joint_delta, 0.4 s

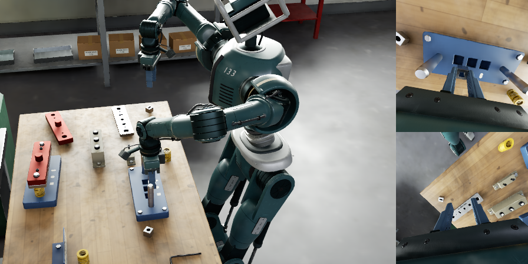R joints 136 74 -122 137 -73 91 -91, 297 -275 214, 0 0 -100, 50 86 0, 40. L joints 110 32 -127 112 -81 60 -116, 406 137 75, -1 0 -100, -14 -99 0, 23. Torso joints 452. Base. Camera 703 1416 1154, -28 -78 -56, -95 32 2

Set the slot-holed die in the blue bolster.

R444664417509328501513500 L478512503475485501499477
